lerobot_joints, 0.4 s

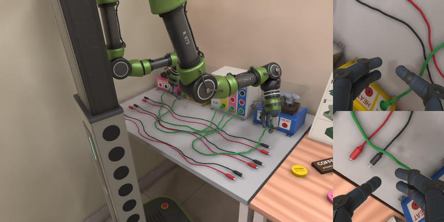R joints 2 10 79 -32 -101 -67, 508 -284 91, 8 7 -99, 46 88 10, 22, tips 0 -20 146, 12 18 147, -12 19 147. L joints -4 -9 101 -16 -112 -36, 395 214 92, 22 -12 -97, -77 59 -25, 21, tips 0 20 146, 12 -18 146, -12 -18 147. Torso joints 829. Base. Camera -267 -834 701, 41 77 -49, 86 -51 -10
{"right_j1.pos": 2.2, "right_j2.pos": 9.7, "right_j3.pos": 78.7, "right_j4.pos": -32.1, "right_j5.pos": -100.9, "right_j6.pos": -66.8, "right_grip.pos": 17, "right_thumb_x.pos": 0.0, "right_thumb_y.pos": -20.0, "right_thumb_z.pos": 145.5, "right_index_x.pos": 11.5, "right_index_y.pos": 18.5, "right_index_z.pos": 146.8, "right_middle_x.pos": -11.5, "right_middle_y.pos": 18.8, "right_middle_z.pos": 146.7, "left_j1.pos": -3.7, "left_j2.pos": -9.3, "left_j3.pos": 100.9, "left_j4.pos": -16.3, "left_j5.pos": -111.8, "left_j6.pos": -36.0, "left_grip.pos": 17, "left_thumb_x.pos": 0.0, "left_thumb_y.pos": 20.1, "left_thumb_z.pos": 146.0, "left_index_x.pos": 11.5, "left_index_y.pos": -18.3, "left_index_z.pos": 146.5, "left_middle_x.pos": -11.5, "left_middle_y.pos": -18.4, "left_middle_z.pos": 146.8, "t1.pos": 828.7, "forward.pos": 0.0, "left.pos": 0.0, "turn_left.pos": 0.0}

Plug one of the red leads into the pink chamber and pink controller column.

{"right_j1.pos": 4.9, "right_j2.pos": 8.2, "right_j3.pos": 80.0, "right_j4.pos": -28.9, "right_j5.pos": -109.2, "right_j6.pos": -53.4, "right_grip.pos": 17, "right_thumb_x.pos": 0.0, "right_thumb_y.pos": -20.1, "right_thumb_z.pos": 145.5, "right_index_x.pos": 11.5, "right_index_y.pos": 19.2, "right_index_z.pos": 147.1, "right_middle_x.pos": -11.5, "right_middle_y.pos": 19.8, "right_middle_z.pos": 146.9, "left_j1.pos": 15.8, "left_j2.pos": -14.0, "left_j3.pos": 104.2, "left_j4.pos": -19.0, "left_j5.pos": -111.7, "left_j6.pos": -35.9, "left_grip.pos": 17, "left_thumb_x.pos": 0.0, "left_thumb_y.pos": 20.0, "left_thumb_z.pos": 146.1, "left_index_x.pos": 11.5, "left_index_y.pos": -18.5, "left_index_z.pos": 146.5, "left_middle_x.pos": -11.5, "left_middle_y.pos": -19.3, "left_middle_z.pos": 146.8, "t1.pos": 828.7, "forward.pos": 0.0, "left.pos": 0.0, "turn_left.pos": 0.0}
